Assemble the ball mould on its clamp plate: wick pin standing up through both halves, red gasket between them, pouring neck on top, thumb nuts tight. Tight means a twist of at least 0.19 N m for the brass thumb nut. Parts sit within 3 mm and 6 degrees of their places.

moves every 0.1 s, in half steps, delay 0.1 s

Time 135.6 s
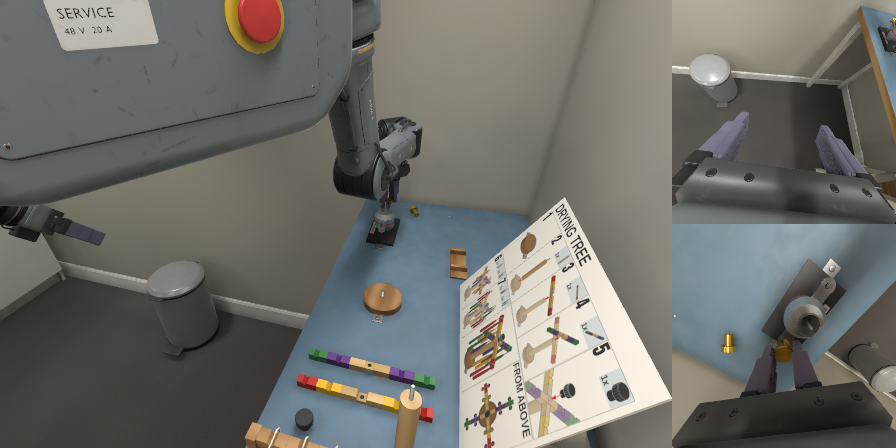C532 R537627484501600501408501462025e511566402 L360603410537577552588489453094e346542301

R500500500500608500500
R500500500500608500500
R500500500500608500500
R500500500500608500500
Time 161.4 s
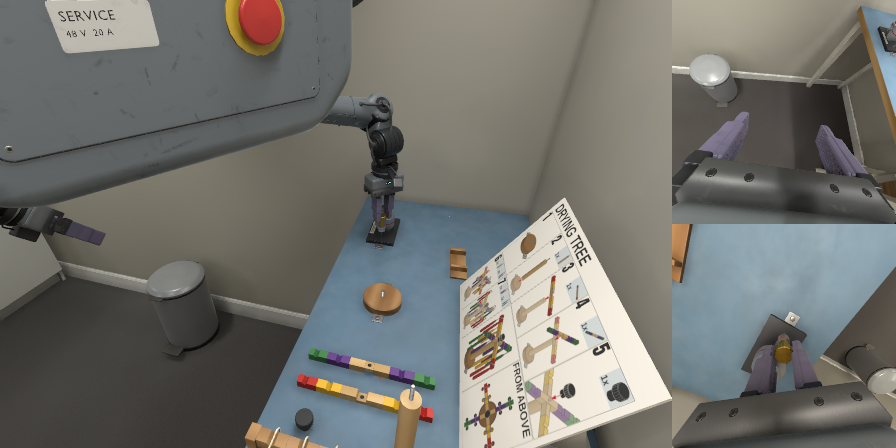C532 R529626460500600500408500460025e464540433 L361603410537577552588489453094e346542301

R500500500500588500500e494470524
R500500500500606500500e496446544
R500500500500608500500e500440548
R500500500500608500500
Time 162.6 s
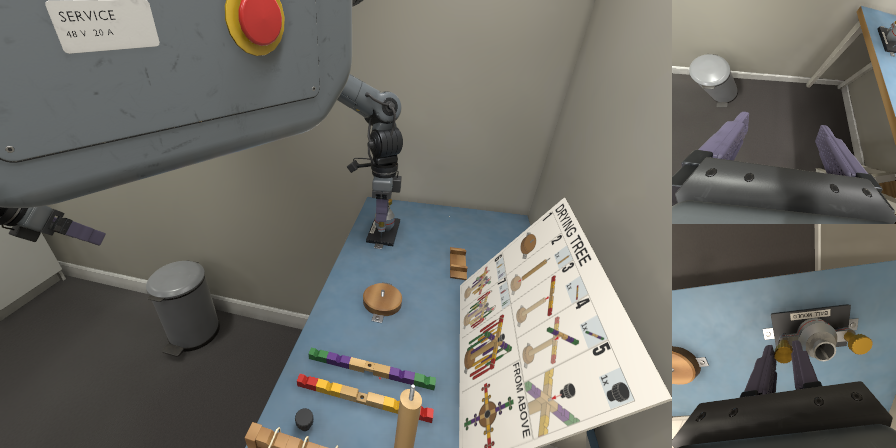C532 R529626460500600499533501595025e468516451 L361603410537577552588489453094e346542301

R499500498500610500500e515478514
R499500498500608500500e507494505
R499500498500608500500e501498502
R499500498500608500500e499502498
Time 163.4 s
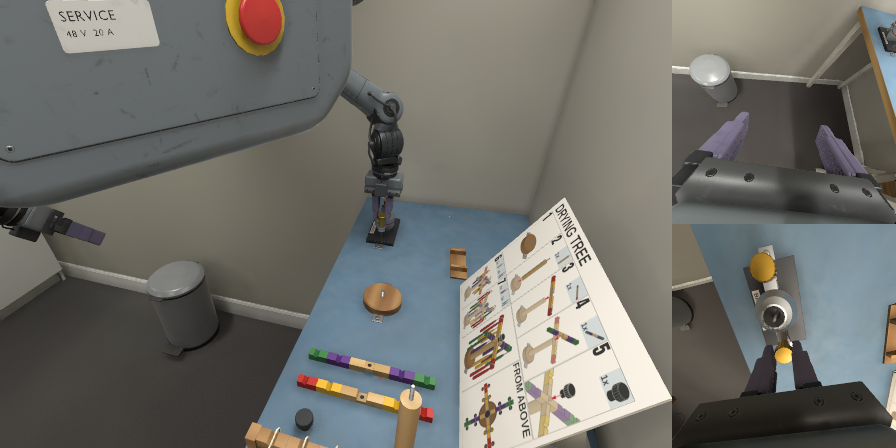C532 R529626460499600500591501459025e472511454 L361603410537577552588489453094e346542301

R499500498500608500500e497504497
R499500498500608500500e500498500
R497500500500608500500e501496502
R497500500500608500500e497500500
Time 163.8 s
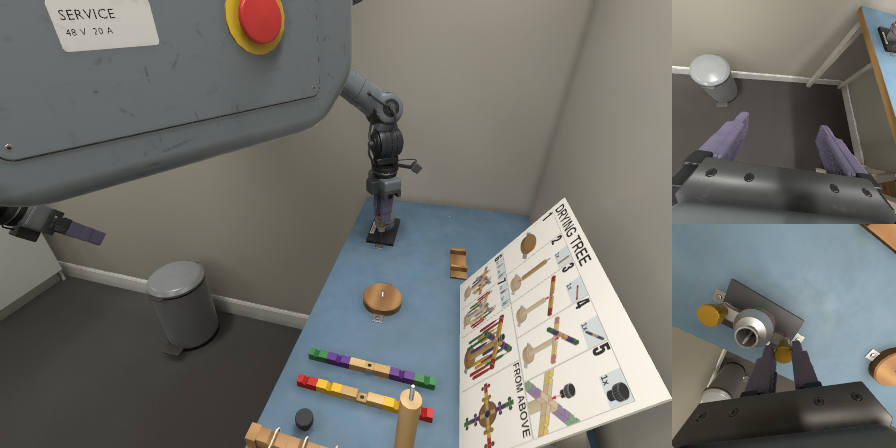C532 R530626460500600501530501405025e472511454 L361603410537577552588489453094e346542301

R497500500498608501500e496504498
R499500498498608501500e503494503
R499500498500602500500
R497500500500562500500
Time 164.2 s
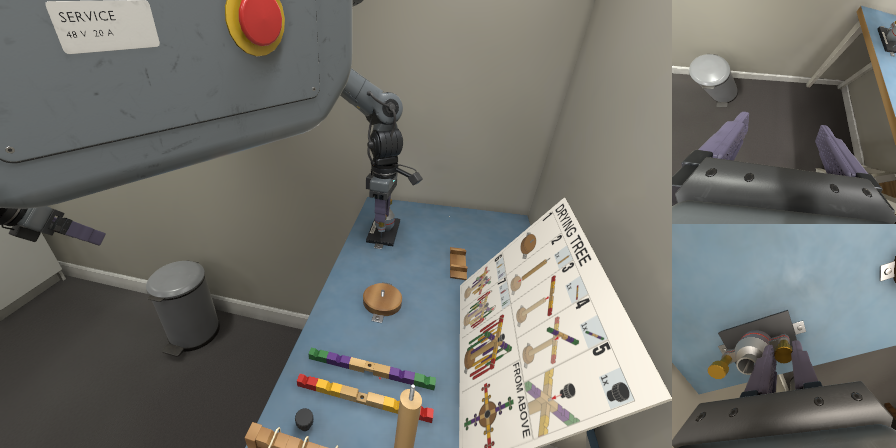C532 R530626460500600501451501413025e472510454 L360603410537577552588489453094e346542301

R497500500498522501500
hold
hold
R497500500500498500510
R497500500500498500508
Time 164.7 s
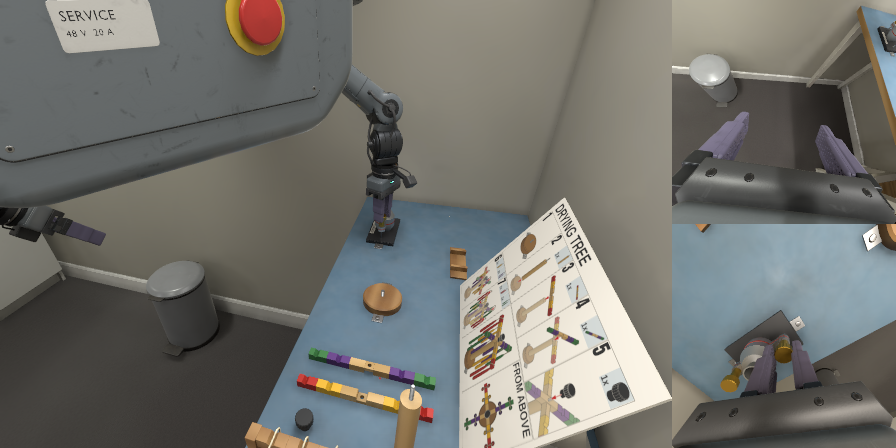C532 R530626460500600500435500424025e474507456 L361603410537577552588489453094e346542301

hold
hold
hold
R500500500
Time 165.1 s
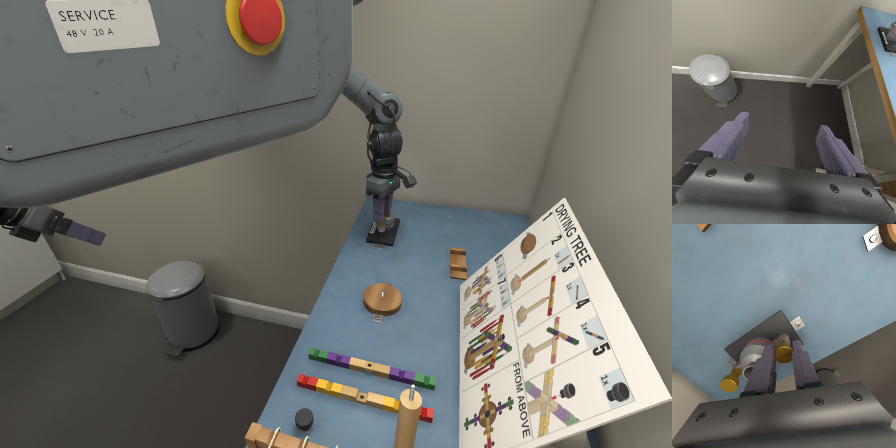C532 R529626460500600500436500423032e474507456 L361603410537577552588489453094e346542301

R503500500500494500500
R503500500500458500500
R500500500500418500500
R500500500500400500500
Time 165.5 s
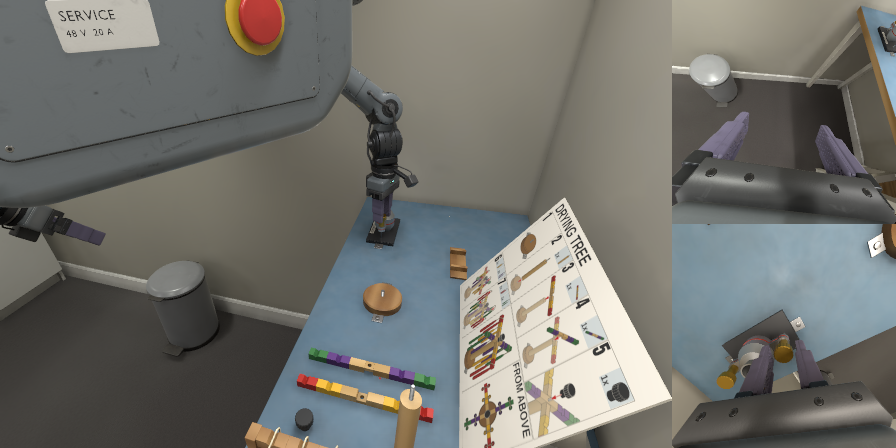C532 R529626460500600500447500415033e473509455 L361603410537577552588489453094e346542301

R500500500500398500500
R500500500500398500500
R500500500501400502500
R500500500500400503500
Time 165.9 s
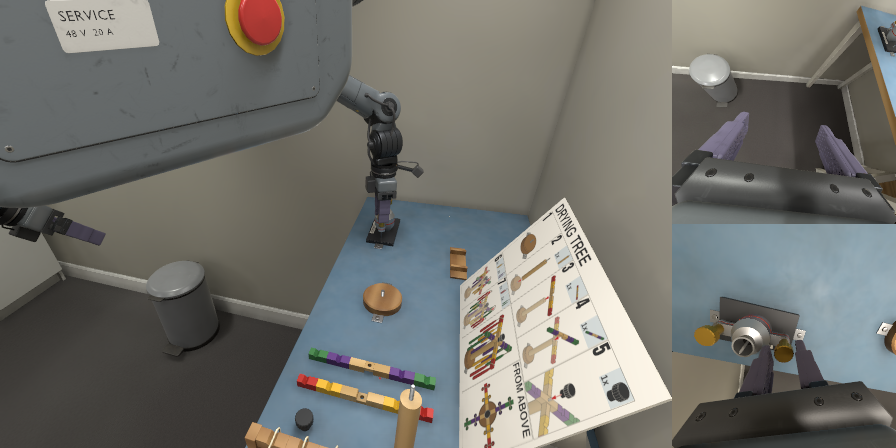C532 R529626460500600500522500402033e467517450 L361603410537577552588489453094e346542301

R500500500500398500500
R500500500500398500500
R500502500500398500500
R503500500501398502500
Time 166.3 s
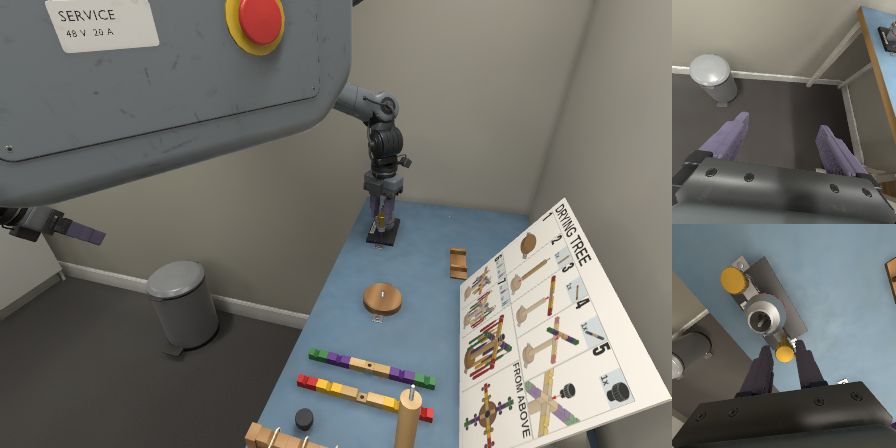C532 R529626460499600500584500446033e465526444 L360603410537577552588489453094e346542301

R500500500501400502500
R500500500500400500500e499516487
R499500498500398500500e500500500
R500500500500398500500e500500500
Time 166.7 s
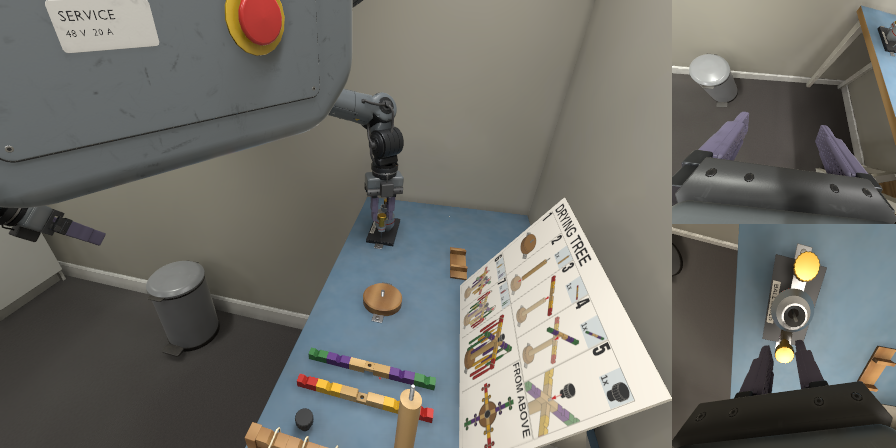C532 R529626460500600499598501520033e464532439 L360603409537577552588489453094e346542301

R502500499500398500500e501498502
R500500500498398501500e500500500
R501500502500400500500e500502500
R500500500501400502500e498498501
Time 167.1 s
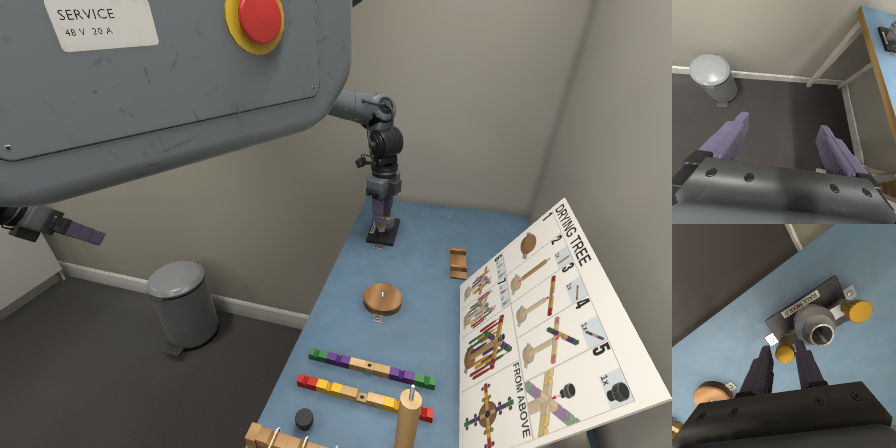C532 R529626460500600499555501584033e464532440 L360603410537577552588489453094e346542301

R499500498501398502500e500502497
R500500500500398500500e499504496
R500500500500398500500e499506496
R500500500500398500500e500500500
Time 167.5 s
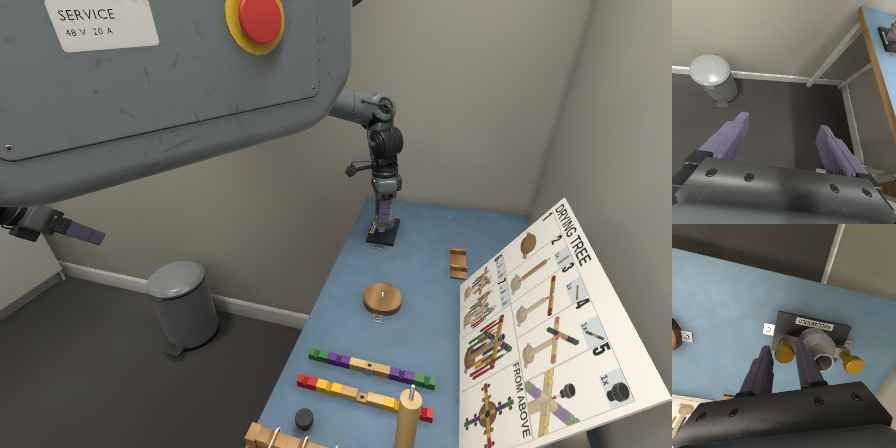C532 R529626460500600500481500598033e464532439 L360603410537577552588489453094e346542301

R500500500500398500500e500500500
R500500500500398500500e500500500
R500500500500400500500e501498502
R500500500500400500500e500502497
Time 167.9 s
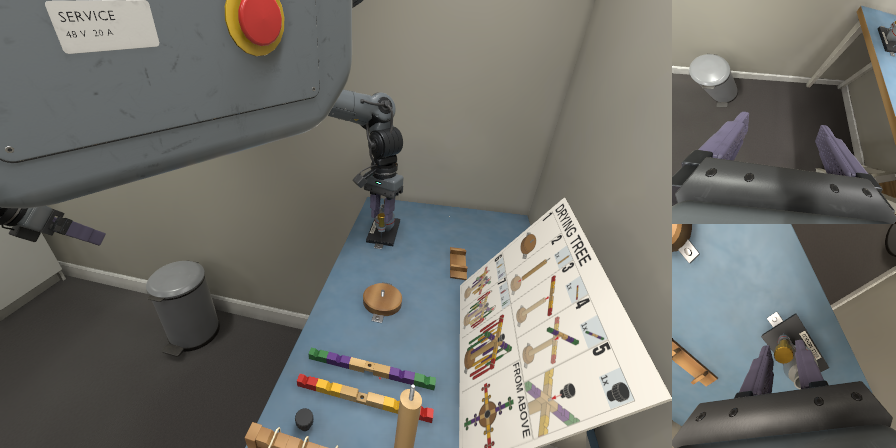C532 R529626460500600500417500556033e463533439 L361603410537577552588489453094e346542301

R500500500500406500500
R500500500500440500500
R500500500
R500500500500498500500
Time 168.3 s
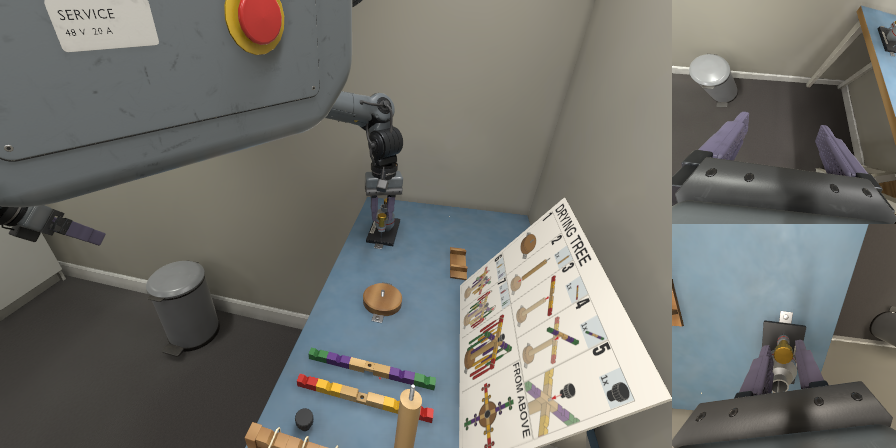C532 R529626460500600500400500495033e463535437 L361603409537577552588489453094e346542301

R500500500500500500488
hold
hold
hold
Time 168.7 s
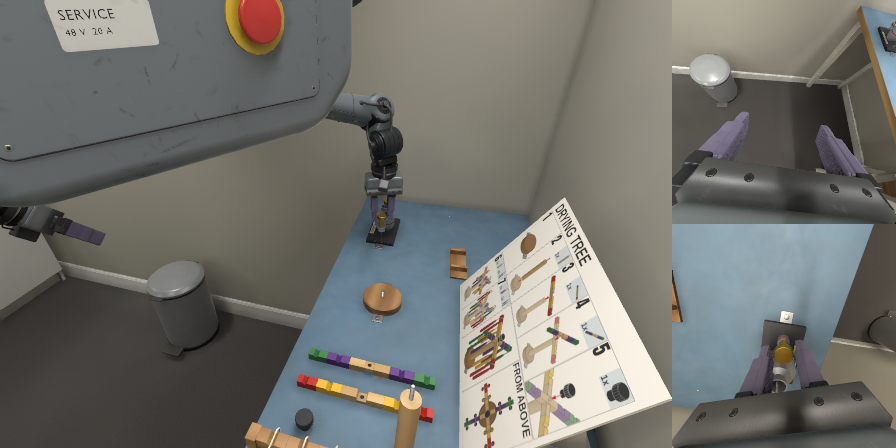C532 R529626460500600500400500494033e463535437 L361603410537577552588489453094e346542301

hold
hold
R500500500500508500500
R500500500500548500494
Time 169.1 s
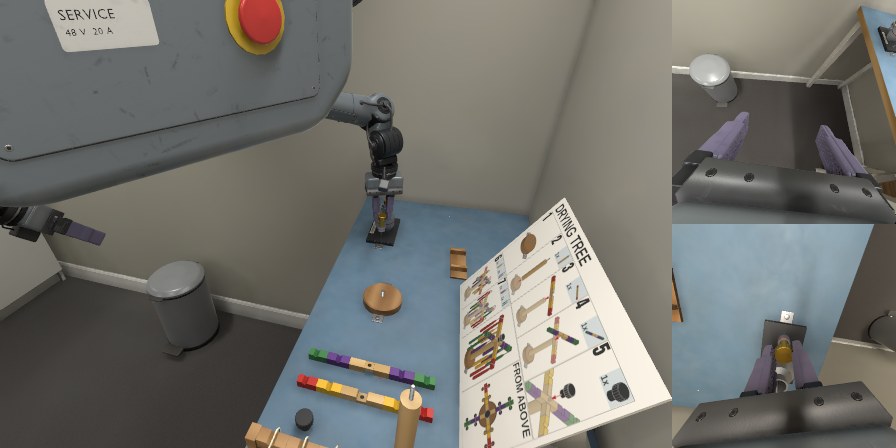C532 R529626460500600500400500495025e463535437 L361603410537577552588489453094e346542301

R500500500500588500500e502468527
R500500500500604500500
R500500500500606500500
R500500500500608500500e509460532
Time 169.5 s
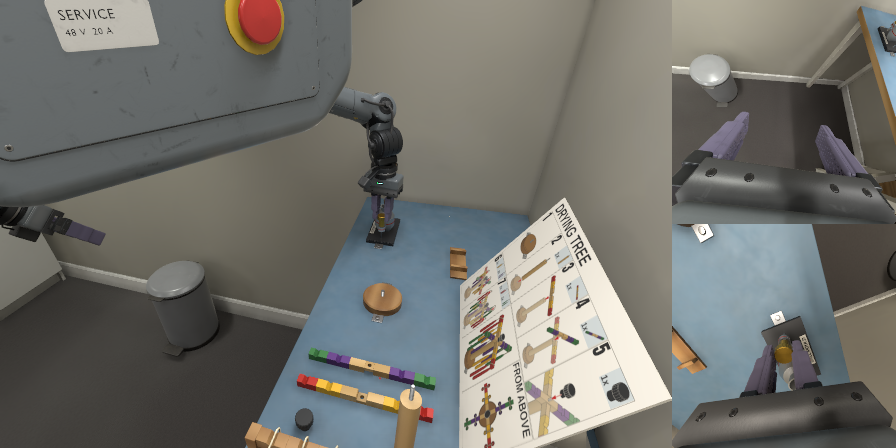C532 R529626460501600500417501556025e464530441 L361603410537577552588489453094e346542301

R500500500500608500500
R500500500500608500500
R500500500500608500500
R500500500500610500500e522456531
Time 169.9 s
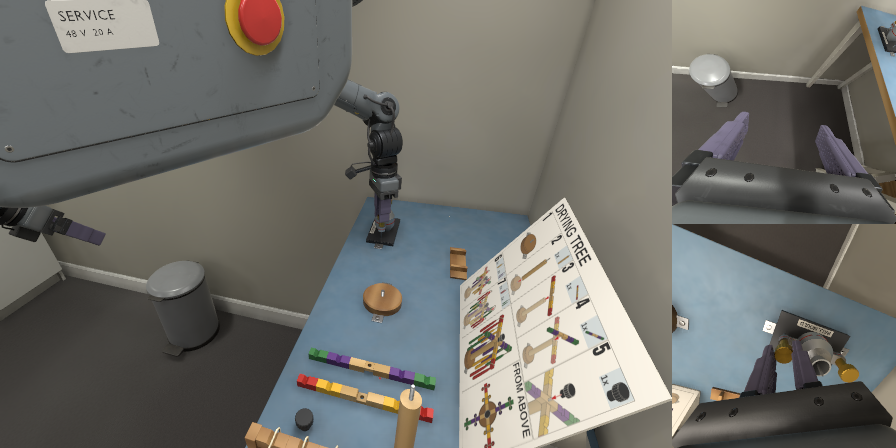C532 R529626460500600499486501599025e466521447 L360603410537577552588489453094e346542301

R500500500500608500500
R499500498500608500500
R499500498500608500500e515478514
R499500498500608500500e504498502
